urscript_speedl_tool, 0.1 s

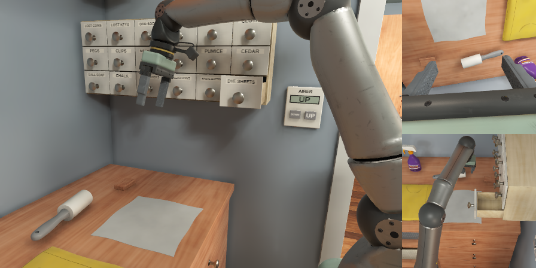R -132 82 697, -22 97 -9, -29 -15 -94, 97. Camera 433, 1 23 97, 100 -3 0

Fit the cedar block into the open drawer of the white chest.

speedl(in_tool([-0.091, -0.085, 0.261, -0.17, -0.11, 0.05]), a=5)
rq_move(30)
